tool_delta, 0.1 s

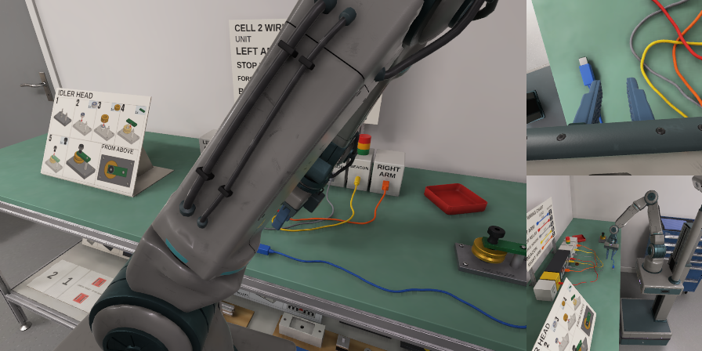R 32 396 555, -37 90 24, 55 1 83, 29. Base. Camera 468, -1 46 89, 100 2 0

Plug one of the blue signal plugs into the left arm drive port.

R506470503507500486500 B500500500
